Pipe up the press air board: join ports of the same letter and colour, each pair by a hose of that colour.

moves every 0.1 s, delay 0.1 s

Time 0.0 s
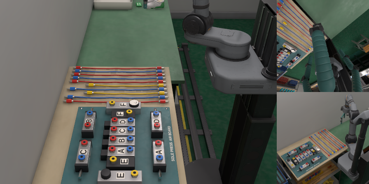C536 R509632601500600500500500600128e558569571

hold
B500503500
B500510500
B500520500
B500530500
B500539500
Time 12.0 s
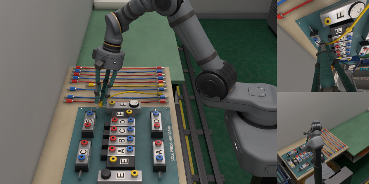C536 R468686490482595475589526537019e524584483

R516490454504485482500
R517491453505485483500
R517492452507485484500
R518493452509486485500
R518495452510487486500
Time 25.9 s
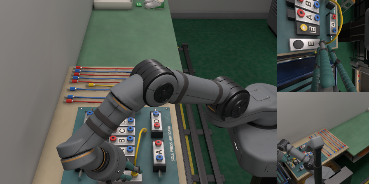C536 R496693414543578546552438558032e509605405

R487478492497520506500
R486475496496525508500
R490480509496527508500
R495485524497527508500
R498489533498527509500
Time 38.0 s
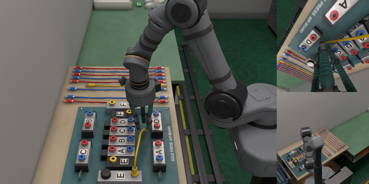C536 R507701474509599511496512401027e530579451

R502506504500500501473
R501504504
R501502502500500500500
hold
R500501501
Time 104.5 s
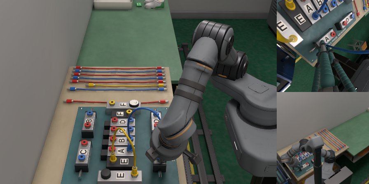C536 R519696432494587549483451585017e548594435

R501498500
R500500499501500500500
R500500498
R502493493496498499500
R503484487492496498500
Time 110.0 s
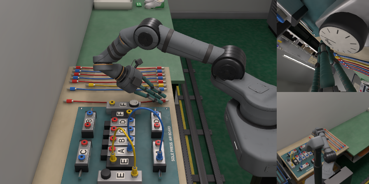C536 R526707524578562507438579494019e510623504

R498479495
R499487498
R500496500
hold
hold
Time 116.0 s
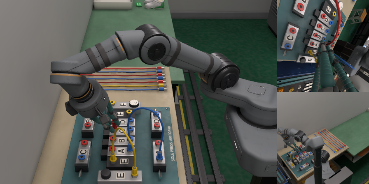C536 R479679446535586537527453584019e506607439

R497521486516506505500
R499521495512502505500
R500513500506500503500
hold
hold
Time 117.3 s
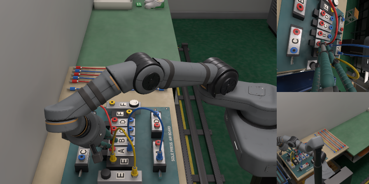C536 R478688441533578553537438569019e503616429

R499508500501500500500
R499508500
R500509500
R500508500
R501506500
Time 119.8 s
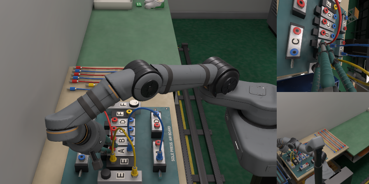C536 R478695442534578553537437568019e502621429

hold
R501512500
hold
hold
R501507500498500500500
R501503500499500500500
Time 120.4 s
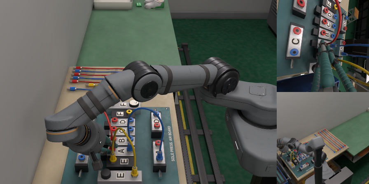C536 R478695441534577554537437568019e502622429

R500500500500500500500
R500497500
hold
hold
R500497500501500500500
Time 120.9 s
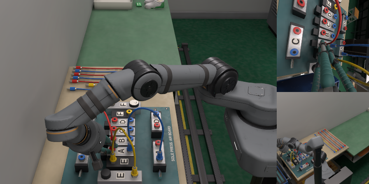C536 R478695442534578553537437568019e503621429

hold
hold
hold
hold
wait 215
R501497500501500500513
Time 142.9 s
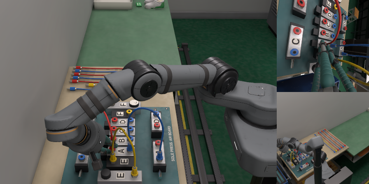C536 R478695442534577553537437568018e502621429

hold
hold
hold
R500501499
hold
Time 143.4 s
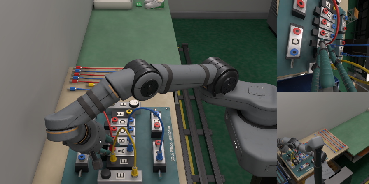C536 R478694441534577554537436568032e502621429

R499495498499501501500
R497485496496503502500
R492475496493507504500
R487467498489512507500
R483468503487517510500
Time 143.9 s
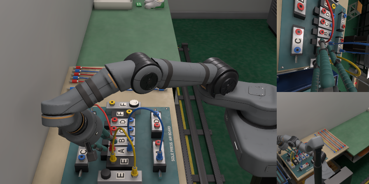C536 R475687440533582546545444569032e502616431

R480474511488520511500
R479480515489521511500
R479482515489521512500e504496539
R480482515490521514500e508497539
R482482515491521514500
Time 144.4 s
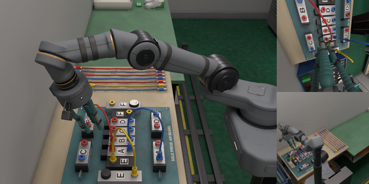C536 R463673447522597512582475552032e504608453

R482482515493522515500
R481483515494522515500
R483485517495522515500
R485489521497522514500
R488493524498523513500
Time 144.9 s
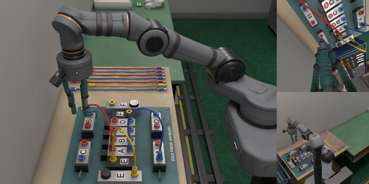C536 R455665455499600499598501519032e510607465

R489497527499523512500
R491501530500524511500
R492505533502525510500
R494508536502525508500e513512513
R495510537503525507500e512510511
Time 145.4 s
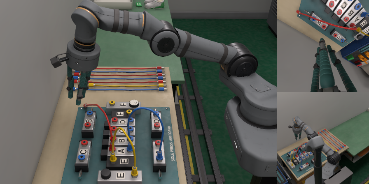C536 R450665471478597505594522474032e519613475

R495511538504526507500e509507508
R496511537504526507500
R496510536504526506500e501508505
R495510537505525506500e497506504
R495511536506525505500e493508503
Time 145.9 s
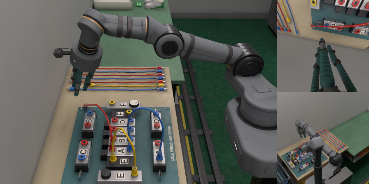C536 R448671494474593526565537434032e523619480

R495512536507525504500
R496514528507521504500
R498518518507513504500
R499513509506507503500
hold
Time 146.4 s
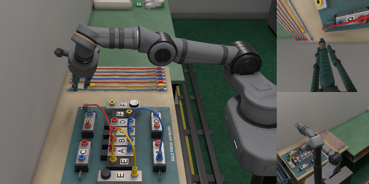C536 R446679507479587545538550422032e519626480

hold
hold
hold
R501509503498500499500e500500504
R501519508496501498500e498501509
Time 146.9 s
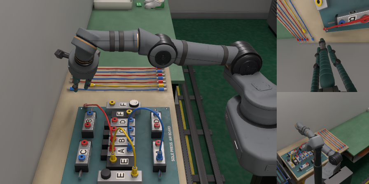C536 R446680507479587545538549422032e519626480

R501530513493502497500e496508515
R501537514491502496500
R502534512493501497500
R500524506496500499500
R501512502
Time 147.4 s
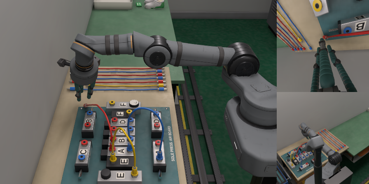C536 R447697513485593535538538416032e516633487

hold
hold
hold
R501506501
R502511501
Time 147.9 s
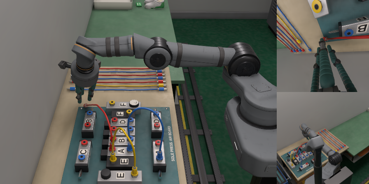C536 R447698513485593534538538416032e517634487

R502514501
R502513501
R501512501
R500510500500500500468
R500507500
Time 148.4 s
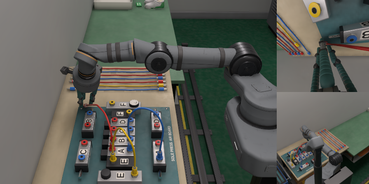C536 R448705514485593535538538416032e518637488

R499502501
hold
R500500501
R500501501
hold
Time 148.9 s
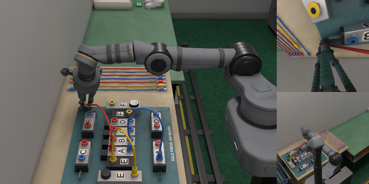C536 R448706514485593535538538416020e517638488

R500498500
R501494498
R502488497
R503483497
R504480497
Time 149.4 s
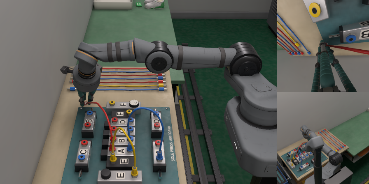C536 R448702513485593535538538416018e518637488

R504480498
R502487498
hold
hold
R500501500
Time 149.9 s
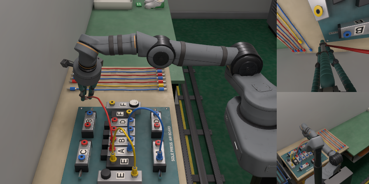C536 R449696512485593535538538416018e519632487

hold
hold
hold
hold
hold
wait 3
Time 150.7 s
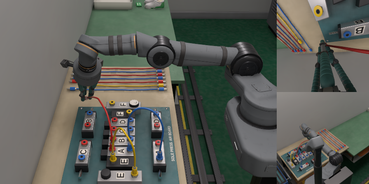C536 R449696512485593535538538416018e519632487

hold
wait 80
R508496495497501499500
R518493489493502497500e506424501
R529488483489502495500e501379496
R541488473484503493500
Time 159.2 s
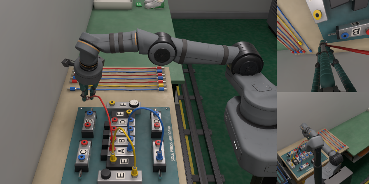C536 R452692511487594531538534414018e519616488

R557485464480505492500
R564476462478506491500
R555480470481504492500
R543486475482503492500
R539490474483503492500
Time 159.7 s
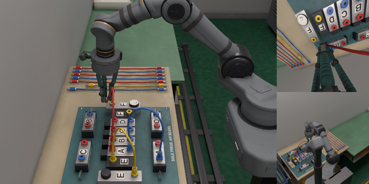C536 R474685497497600504534504406018e530592490

R541490472484503492500
R543490469485503493500
R542493467485503494500
R539498465487503495500
R537502464488504496500
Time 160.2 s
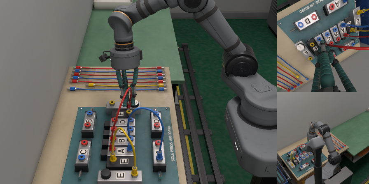C536 R497680479507596473526472408018e545583493

R536505462490504496500
R535507461491504497500e519497495
R533509462492504497500e518499494
R530511466492504498500
R520515477493502499500
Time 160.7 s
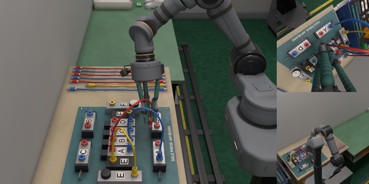C536 R513683460509590458518457411018e554581490

R509518488495501499500
R503513496
hold
hold
hold
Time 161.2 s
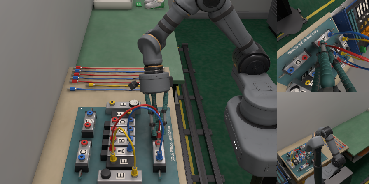C536 R519689453509587451515451414018e554583489

hold
hold
hold
hold
hold
R500504500499500499500
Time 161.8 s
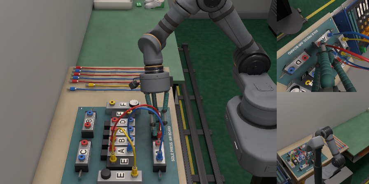C536 R519689453509587452515451414018e554583489

R500508500
R500509500
R500508500
R501508500501500500500
R501509500
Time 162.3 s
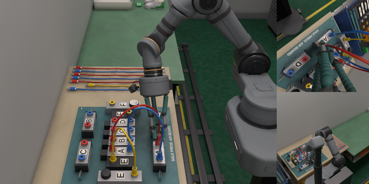C536 R519693453509587451515450415018e551585490

R501512500501499499500
R502513500502499499500
R501513501503499500500
R501514501
R502514501503499499500
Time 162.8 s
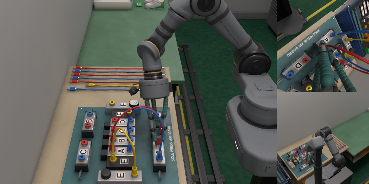C536 R519695453510587451515450415017e549587489

hold
R502512501
R503512501503499500500
hold
R503511501
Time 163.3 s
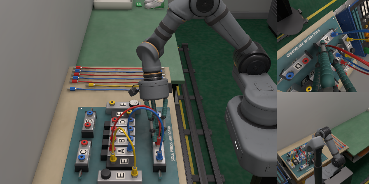C536 R519696453511587451514450415017e549587489

R502507501502499500500
R500502500500500501500
R500499500
R500497500500500501500
R500496500
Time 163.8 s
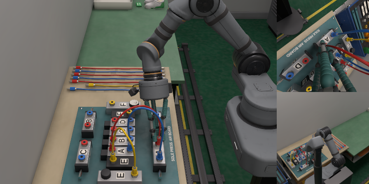C536 R519696453510587451515450415017e549587490

hold
hold
hold
hold
hold
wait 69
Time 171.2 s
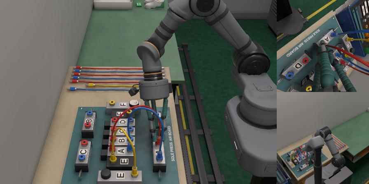C536 R519696453510587451515450414017e550586489

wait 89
R500496500499500500514
hold
hold
hold
R500502501
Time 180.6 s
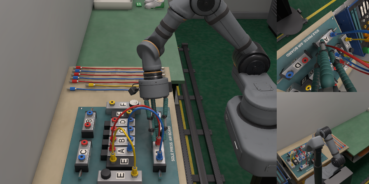C536 R519695453510586451515450415031e550586489

hold
R500499502500499500500
R499492507501495501500
R496486514503490501500
R491483522506483502500
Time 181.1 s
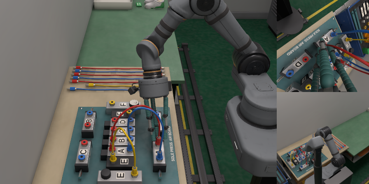C536 R519694455511587451518450415031e550586490

R487484526508478503500
R484489524509476504500
R484495519508475504500
R486499512507474504500
R489500507506474505500
